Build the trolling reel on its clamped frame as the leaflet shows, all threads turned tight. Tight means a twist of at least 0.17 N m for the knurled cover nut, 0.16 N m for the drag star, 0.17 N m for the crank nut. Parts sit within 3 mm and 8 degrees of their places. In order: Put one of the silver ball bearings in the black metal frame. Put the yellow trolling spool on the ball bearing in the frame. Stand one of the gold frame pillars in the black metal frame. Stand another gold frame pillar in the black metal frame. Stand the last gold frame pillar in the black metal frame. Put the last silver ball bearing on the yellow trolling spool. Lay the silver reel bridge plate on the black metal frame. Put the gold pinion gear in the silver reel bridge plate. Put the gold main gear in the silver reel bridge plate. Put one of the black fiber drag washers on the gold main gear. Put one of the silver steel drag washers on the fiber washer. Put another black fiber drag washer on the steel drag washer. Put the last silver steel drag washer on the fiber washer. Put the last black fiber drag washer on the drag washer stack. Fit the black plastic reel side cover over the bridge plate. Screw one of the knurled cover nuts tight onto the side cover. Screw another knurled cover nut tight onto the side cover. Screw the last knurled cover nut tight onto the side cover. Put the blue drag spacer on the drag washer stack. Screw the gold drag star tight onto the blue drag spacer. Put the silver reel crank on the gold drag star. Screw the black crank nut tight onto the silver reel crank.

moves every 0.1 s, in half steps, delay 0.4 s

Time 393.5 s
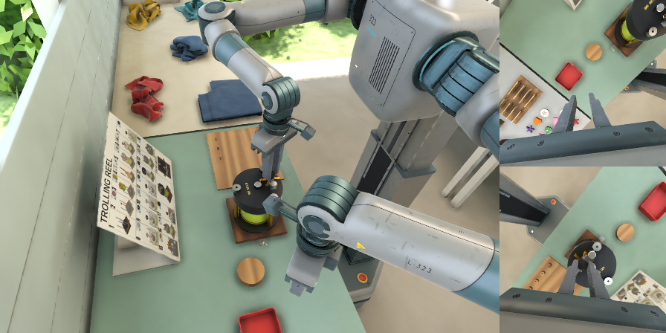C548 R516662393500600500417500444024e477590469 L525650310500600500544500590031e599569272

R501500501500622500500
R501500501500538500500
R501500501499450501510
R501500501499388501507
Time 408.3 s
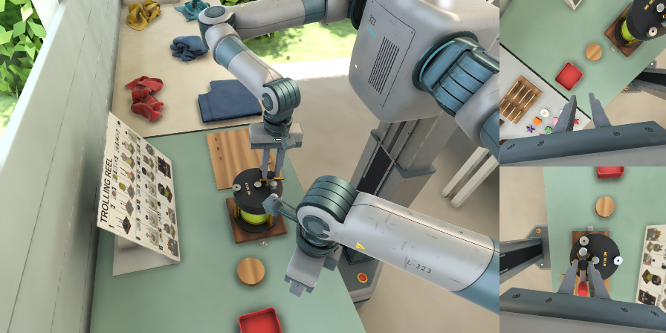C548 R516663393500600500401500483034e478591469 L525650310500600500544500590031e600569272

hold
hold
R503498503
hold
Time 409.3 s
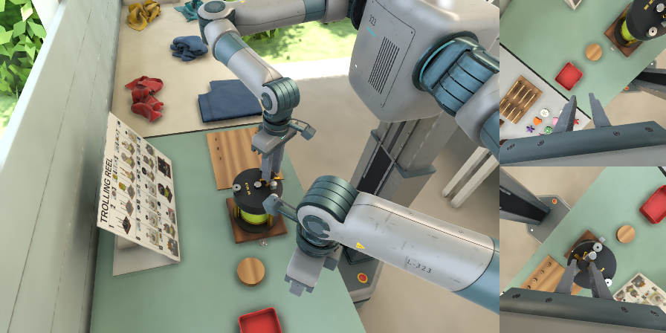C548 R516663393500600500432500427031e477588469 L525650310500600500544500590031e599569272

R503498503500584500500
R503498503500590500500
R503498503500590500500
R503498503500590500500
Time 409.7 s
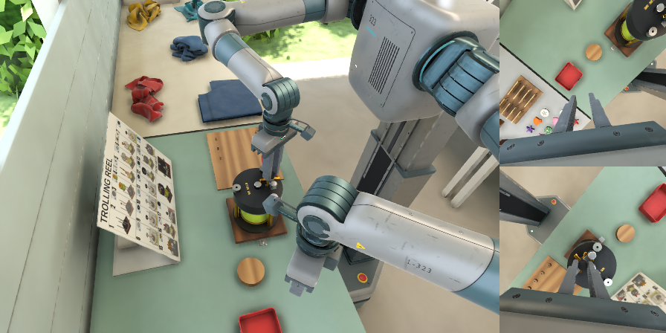C548 R516663393500600500425500433024e477589469 L525650310500600500544500590031e600569272

R503498503500588500500
R503498503500588500500
R503498503500588500500
R503498503500584500500
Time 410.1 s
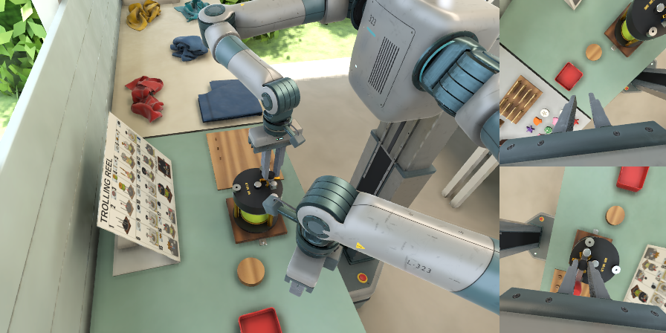C548 R516663393500600500403500477024e478592469 L525650310500600500544500590031e599569272

R503498503500560500500
R503498503500534500500
hold
hold
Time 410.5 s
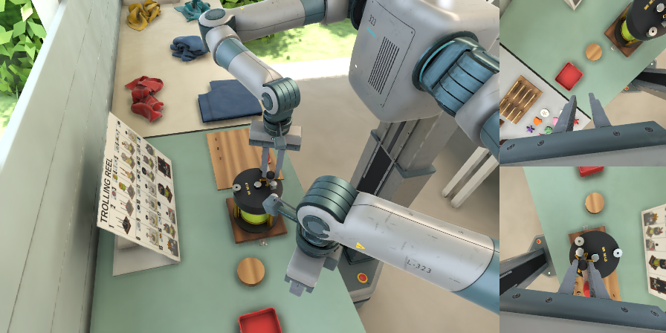C548 R516663393500600500404500527024e478595469 L525650310500600500544500590031e600569272

hold
hold
R503498503500500500510
R503498503500500500507
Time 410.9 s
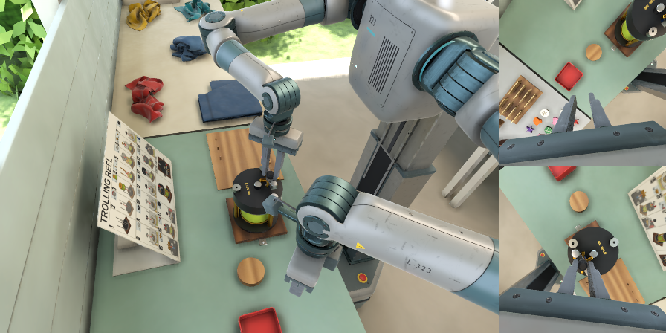C548 R516663393500600500411500546024e478596469 L525650310500600500544500590031e600569272

hold
R500498503
R500498503500478500500
R500498503500436500500
R500498503500396500500
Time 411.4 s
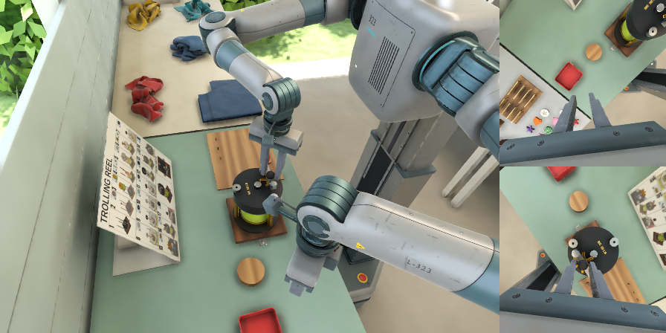C548 R516663393500600500411500546031e478596469 L525650310500600500544500590031e600569272

R501498501500372500500
R501498501500388500500
R503498503500428500500
R503498503500466500469
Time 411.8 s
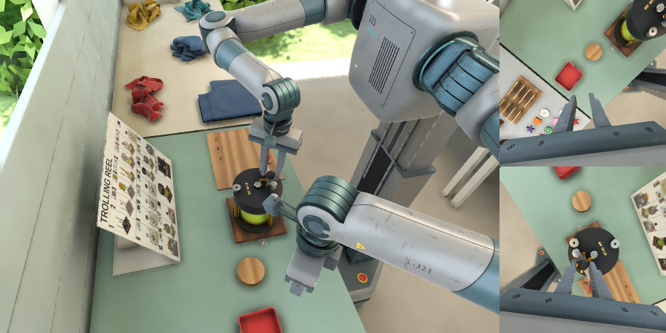C548 R516663393500600500404500528031e478594469 L525650310500600500544500590031e599569272

hold
hold
hold
R503498503500514500500
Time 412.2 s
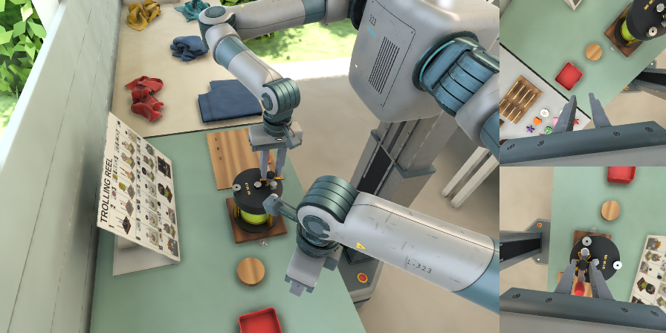C548 R516663393500600500404500473031e478591469 L525650310500600500544500590031e599569272

R503498503500538500500
R503498503500562500500e501506499
R503498503500576500500
R503498503500568500500
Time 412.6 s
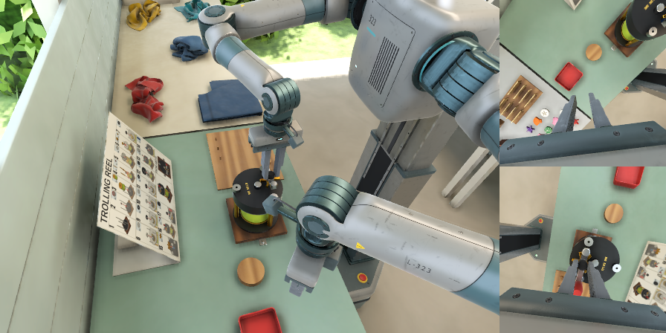C548 R516663393500600500405500470024e478591469 L525650310500600500544500590031e599569272

R503498503500544500500
hold
hold
hold
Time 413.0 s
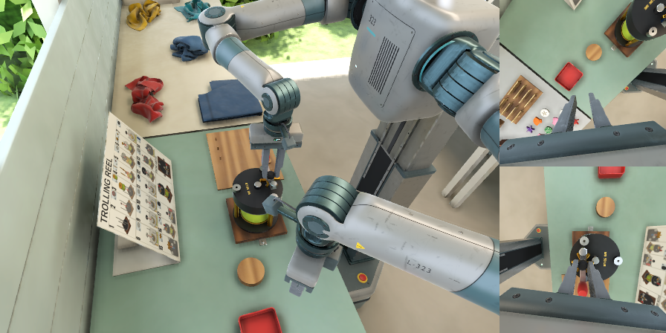C548 R516663393500600500400500502024e478593469 L525650310500600500544500590031e600569272

hold
R503498503500502500510
R503498503500502500507
hold
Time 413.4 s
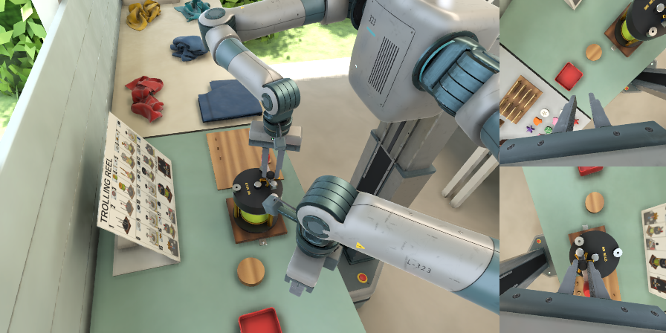C548 R516663393500600500401500515024e478593469 L525650310500600500544500590031e600569272

R500498503
R500496503
R500486503
R501470504
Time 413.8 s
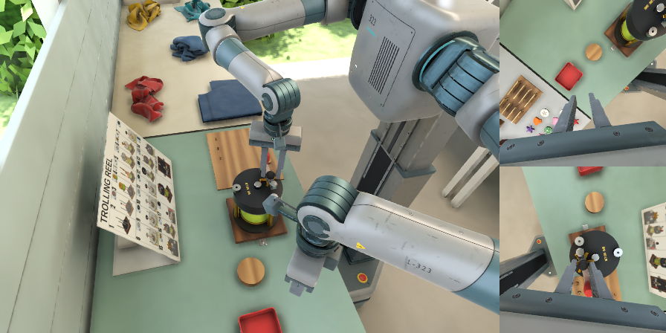C548 R516663393500600500401500516031e478593469 L525650310500600500544500590031e600569272

R498450513
R493436527
R481436561
R471446593
R457464623
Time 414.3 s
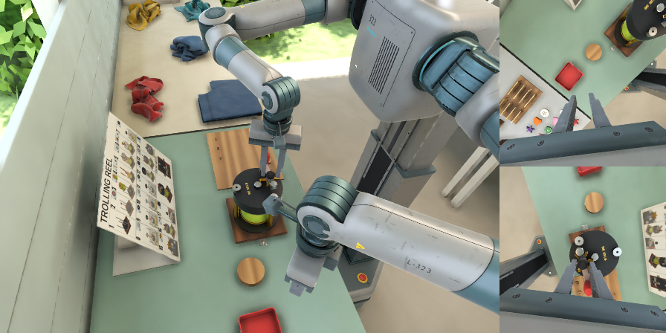C548 R516661393500600500401500516031e477591469 L525650310500600500544500590031e599569272

R453478638
R452488645
R451494648500500500500
R451498648e516492669
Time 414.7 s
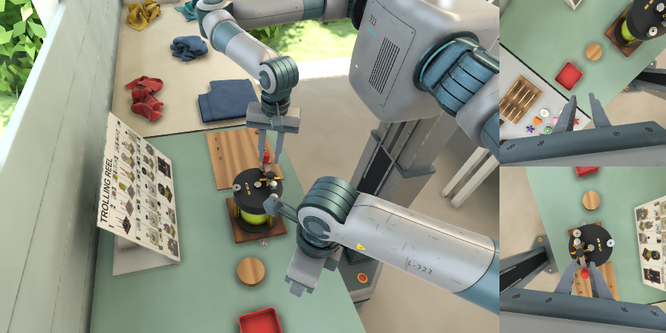C548 R512651403500600500401500516031e474585482 L525650310500600500544500590031e599569272

R451502648e528492669
R451504648e539490666
R452504645
R454504639
